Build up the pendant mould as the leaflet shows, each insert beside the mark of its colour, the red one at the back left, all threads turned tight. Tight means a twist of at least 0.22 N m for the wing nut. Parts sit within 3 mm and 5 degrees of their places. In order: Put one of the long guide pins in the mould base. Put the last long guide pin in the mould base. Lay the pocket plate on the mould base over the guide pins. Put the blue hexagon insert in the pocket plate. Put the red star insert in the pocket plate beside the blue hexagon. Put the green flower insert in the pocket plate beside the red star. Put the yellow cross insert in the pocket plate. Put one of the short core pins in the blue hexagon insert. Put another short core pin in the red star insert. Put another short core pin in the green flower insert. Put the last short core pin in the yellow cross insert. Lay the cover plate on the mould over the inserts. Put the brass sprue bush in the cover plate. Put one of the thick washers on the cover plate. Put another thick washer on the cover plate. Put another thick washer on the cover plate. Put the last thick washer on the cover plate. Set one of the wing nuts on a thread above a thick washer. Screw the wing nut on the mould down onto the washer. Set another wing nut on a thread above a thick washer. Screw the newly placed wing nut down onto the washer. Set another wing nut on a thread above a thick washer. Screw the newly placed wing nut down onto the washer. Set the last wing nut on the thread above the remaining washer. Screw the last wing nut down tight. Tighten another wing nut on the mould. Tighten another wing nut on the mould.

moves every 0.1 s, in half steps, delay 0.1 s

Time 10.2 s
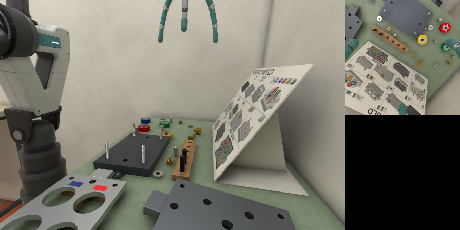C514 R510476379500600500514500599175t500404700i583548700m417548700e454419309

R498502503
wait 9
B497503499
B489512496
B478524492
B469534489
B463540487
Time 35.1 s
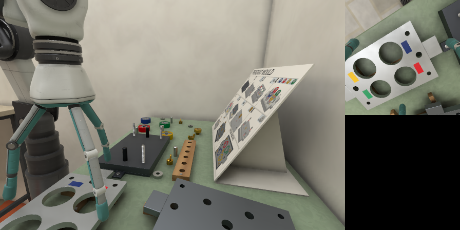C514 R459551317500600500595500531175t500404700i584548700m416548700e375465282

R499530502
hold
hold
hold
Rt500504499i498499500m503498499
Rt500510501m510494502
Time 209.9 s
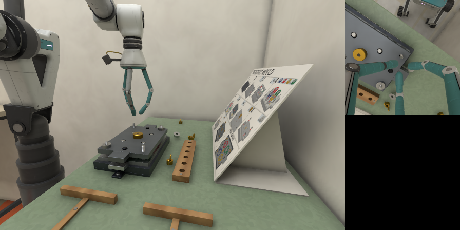C514 R469534395501600500514500599019t500484699i513510699m485506699e451452306

hold
hold
hold
hold
R518494504t500495500i504502500m496503500
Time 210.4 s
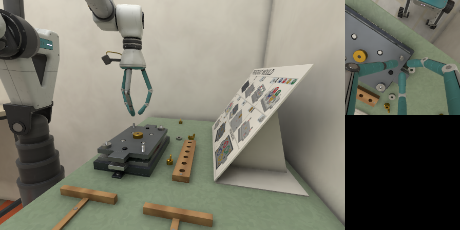C514 R469535395500600500514500599020t500484699i514508699m485508699e451452306

R544486508t500492500i507504500m494504500
R587486516t500494500
R621494520e531508538
R644504522e538512549
R648518523e542516558
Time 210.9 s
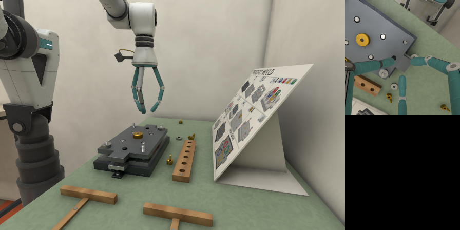C514 R484533398500600500514500599035t500476699i521512699m480512699e456453313

R630548521
R604580517
R564594511
R532588505
R511556502
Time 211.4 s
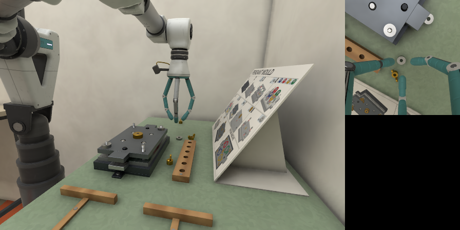C514 R508546401499600500514501599035t500476699i521512699m479512699e463462322

R499528502
hold
hold
hold
R497518501501500498500
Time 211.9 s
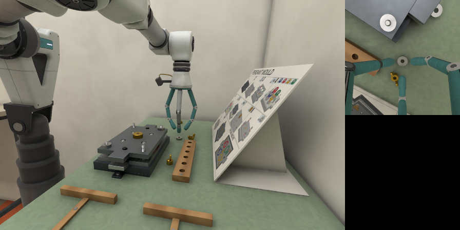C514 R509551401500600500514500599035t500476699i521512699m479512699e464464322

R497538501e500514496
R497552501
R499550502
R496534502
R496518502
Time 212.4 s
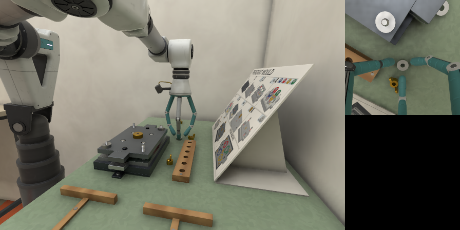C514 R509559401501600500514500599035t500476699i521512699m479512699e464467322

hold
hold
Rt500504500i497498500m504498500
hold
Rt500504500m504498500
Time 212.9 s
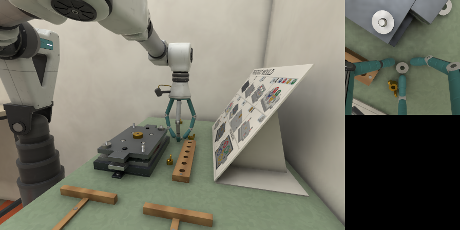C514 R508559401501600500514500599029t500479699i519511699m482510699e464468322

Rt500504500i497498500m503498500
hold
Ri497498500
Rt500505499i494497498m507496498
Rt500511496i486492495m515491494
Rt500516495i481489493m520488492
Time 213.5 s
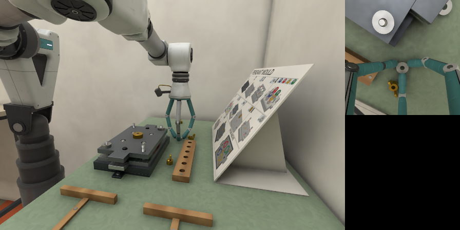C514 R508560401501600500514500599019t500484698i514508698m487508698e464468322

Ri482490493
R497490501
R497466501t500513496m519490493
R495432501m520489492
R488398500e486446489
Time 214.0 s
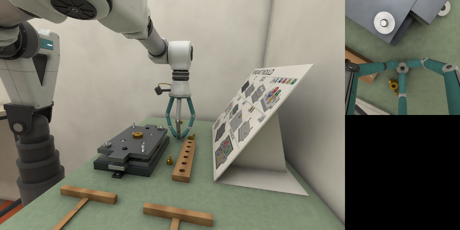C514 R508555401501600500514499599017t500485698i513507698m487508698e464466322

R466386498
R436390494
R401418489
R377450483i482492493m519488492
R364478480e459482444
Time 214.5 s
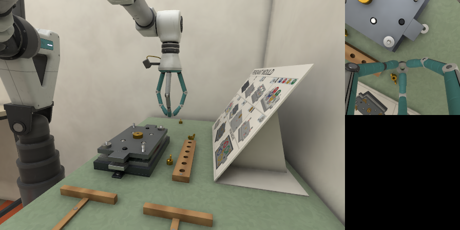C514 R494535399501600501514499599017t500485698i513507698m487508698e457455314

R362494481e460488447
R375502482e463490454
R400508488
R434510493
R466508498
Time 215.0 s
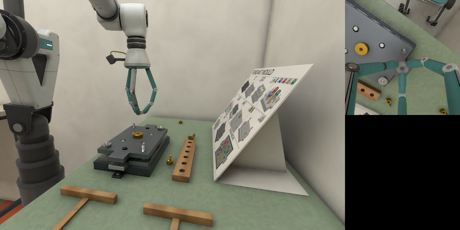C514 R470535395502600500514499599017t500485698i513508698m486507698e451453306

R486504501
hold
hold
hold
R493512500499500502500
R489526498
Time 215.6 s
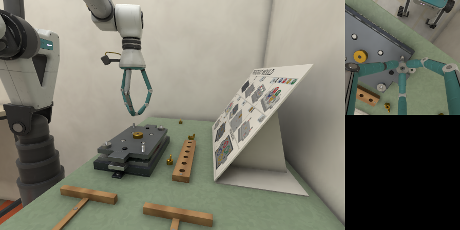C514 R469535395501600500514500599017t500485698i513508698m486507698e451453305

R489534498
R493534500
R496530502
R497528501
R499528502
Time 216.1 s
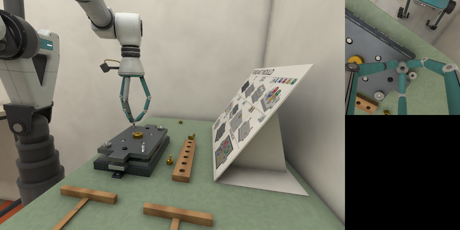C514 R467542394500600500514500599017t500485698i513508698m486507698e452457305

R497530501m521489492
R498522503
hold
hold
hold
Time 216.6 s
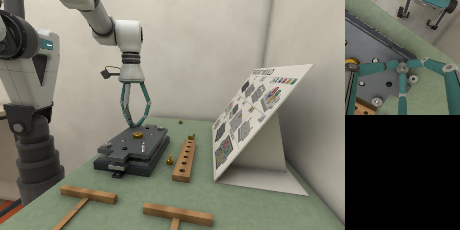C514 R467546394500600500514500599017t500485698i513508698m487508699e452459305

Rt500509497i487494495m516491494
Rt500503499i495498499m505497498
Rt500499500i501500500m499500500
Rt500499500i501501500m499501500
Rt500498500i501501500m499501500
Rt500498500i502501500m499501500
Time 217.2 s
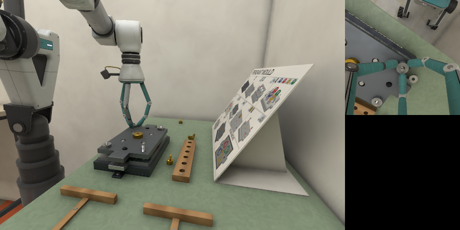C514 R467546394500600500514500599022t500483698i515509698m485509699e452459305

Rt500496500i503502500m497502500
Rm496502500
Rt500497500i503501500
Rt500497501i502501501m498501500
R497500501i502501501
R499488502
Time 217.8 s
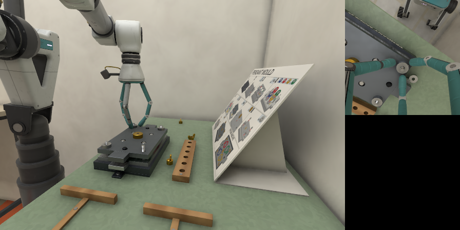C514 R467546394500600500514500599032t500477699i520511699m480512699e452459305

R499476502
R499466502e490478494
R496466502e490476494
R498476503
R496488502
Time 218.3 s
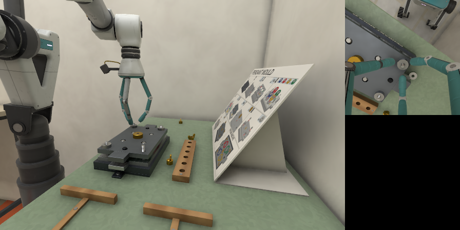C514 R467540394500600500514500599034t500477699i520512699m480512699e451455305

hold
R499500502
hold
hold
R499480502t500494500i505503500m495503500
R501462503t500488500i510506500m490506500
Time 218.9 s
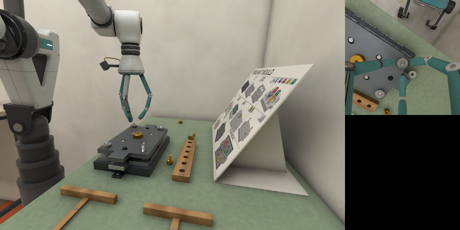C514 R467539394500600500514500599037t500475699i521512699m479512699e451455305

R514456504498496496500t500484500i514508500m486508500
R532466505497492493500t500484500i515509500m485508500
R549482509495488490500t500484500i515509500m485509500
R560494509495486490500t500484500i515509500m485509500
R565500509493484489500t500484500i515508500m485509500
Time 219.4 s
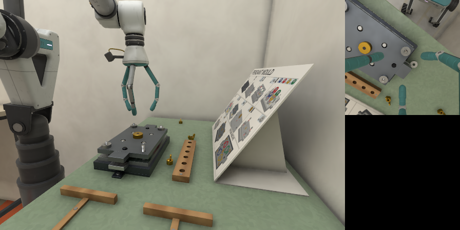C514 R475532395505600498508502600091t500448699i545526700m455526699e452452308

R566500510494482487500t500484500i515508500m485508500e513498517
R566500510494482487500t500484500i515508500m485508500
R565502509492484486500t500484500i514509500m486508500
R563510508491484488500t500484500i514509500m486508500
R563520508493486489500t500483500i514508500m486508500
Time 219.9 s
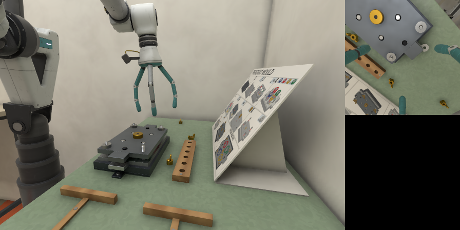C514 R490532396514599494496507600147t500420700i569540700m431540700e456452313

R551536508494488491500t500484500i514508500m486508500
R541548506495490492500
R525556506497492493500
R512558503m499501500e508524502
R503540502e504518500
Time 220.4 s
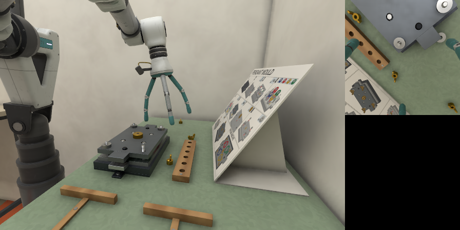C514 R499542397519598492489510599175t500404700i583548700m416548700e459457316

R499522502
hold
hold
hold
hold
R499518502
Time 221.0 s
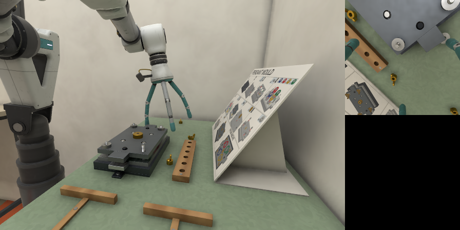C514 R499544397519598492489510599175t500404700i583548700m416548699e460458317

R499536502
R499548502
R499548502
R497534501
R498518503
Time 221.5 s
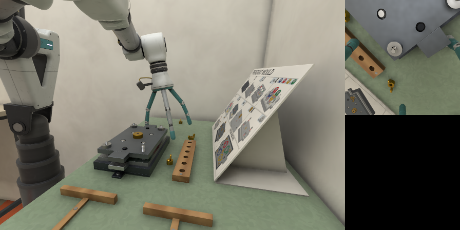C514 R499552397519598492489510599175t500404700i583548700m416548699e461463317

R501506510
R506504518498500499500
R509504524i500501499
R509504527
R508504529i498500500
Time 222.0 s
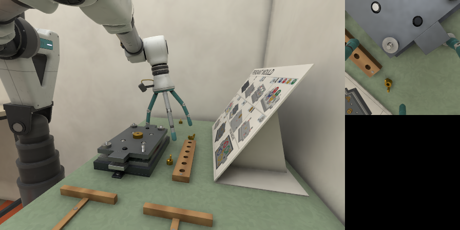C514 R501553400519598492489510599175t500404700i585548699m416548699e463463320

R508500526
R505484519e505488515
R502468508e498478503
R499452502e491468495
R496452500
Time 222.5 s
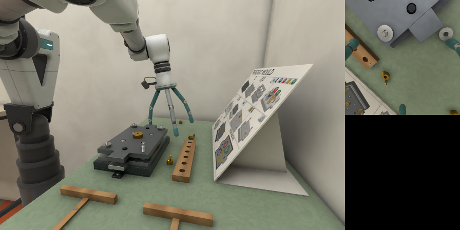C514 R502549403519598492489511599175t500404700i583548699m416548699e463460323

R497466501
hold
hold
hold
hold
R488482504502506501500t500505500i495497500m505497500
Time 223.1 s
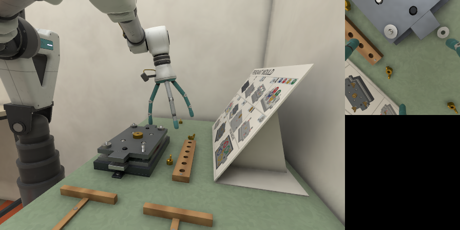C514 R502544403519598492489511599175t500404700i583548699m416548699e463458323

R477468507503512502500t500511500i490494500m510494500
R458468512506524501500t500511500i490494500m510494500
R440482515509534505500t500511500i490494500m510494500
R430494518510540506500t500511500i490494500m510494500
R427500519510544506500t500511500i490494500m510494500
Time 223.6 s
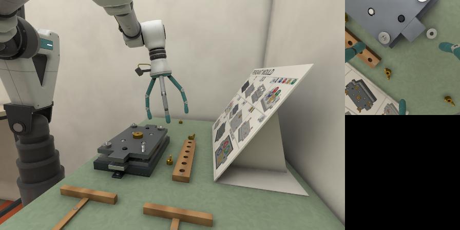C514 R495540405517598493504506600146t500420700i569540699m431540700e462455322

R427502519510546506500t500511500i490494500m510494500
R435502519509550508500t500511500i489494500m510494500e498494496
R447500517511554509500t500511500i489494500m510494500
R461500514510556511500t500511500i489494500m510494500
R478502510510558511500t500511500i489494500m510494500
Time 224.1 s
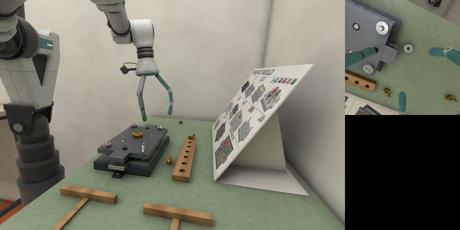C514 R481540409510599496539500592107t500439700i551530699m448530700e462454322

R491508506508556510500t500511500i489494500m510494500
R501524503506552509500t500511500i490494500m510494500
R502542501506546509500t500512500i490494500m510494500
R499558502503532507500t500512500i490494500m511494500e505530496
R499560502502518504500t500512500i490494500m511494500e505532499
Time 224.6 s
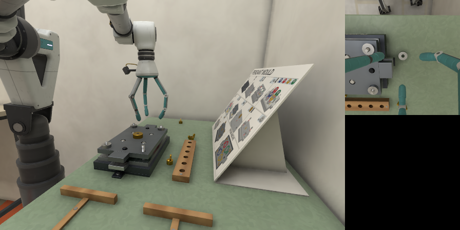C514 R479544409501600499571499570069t500458700i534520699m464520700e462459321

R499544502t500513500i490494500m511494500e504522500
R499524502t500507500i496498500m505497500
Rt500512497i486492496m515492496
Rt500503500i498499500m502499500
Rt500506499i494496499m507496499
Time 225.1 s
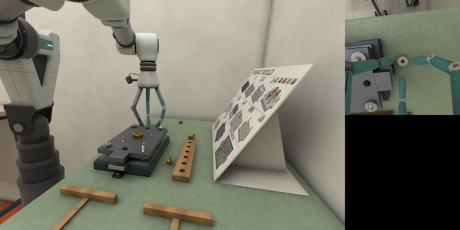C514 R479551409500600500574500567030t500477698i518511697m482511698e463461321

Rt500520493i477487491m523486491
R498512503t500499501i502501501m499501501
R498528503t500491503
R498544503
R498552503
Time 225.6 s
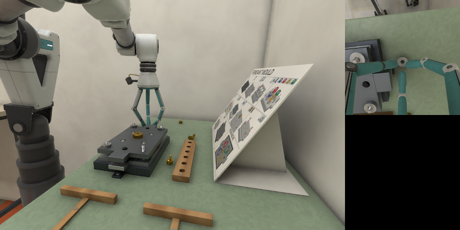C514 R479553410500600500574500567030t500477699i519511699m482511699e463463322

R496544502500502500500
hold
R497510501
R497506501
Rm499500500
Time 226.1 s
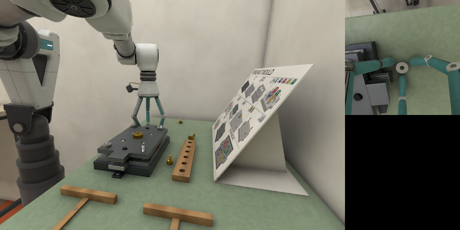C514 R479559410500600500575500566034t500476699i521512699m480512699e464466322

hold
Rt500502500i498499500m502499500
Rt500504500i496498500m503498500
hold
Rt500504500i496498500m503498500
Rt500504500i497498500m503498500
Rt500506498i493496498m507496498
Rt500512496i486492495m514492495
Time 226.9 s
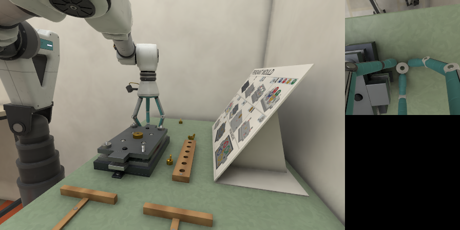C514 R479559410500600500575500566023t500482699i515509699m484509699e464467322

Rt500516494i481489492m520489492
R497498501t500514496
R497474501i481489493m518490493
R498442499e490462494
R501402491e480442483
